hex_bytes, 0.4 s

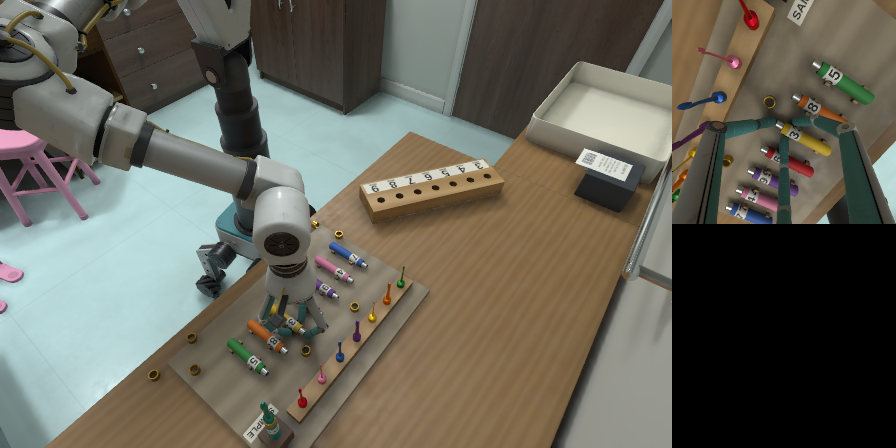R -78 702 374, 0 100 0, -78 0 63, 30, tips 0 -22 200, 19 11 200, -19 11 200. Base. Camera 724, -1 74 67, 100 1 0

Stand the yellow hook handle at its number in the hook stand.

8077FF807800800800E348008317FD7B07D27FF8437D67FF800800800
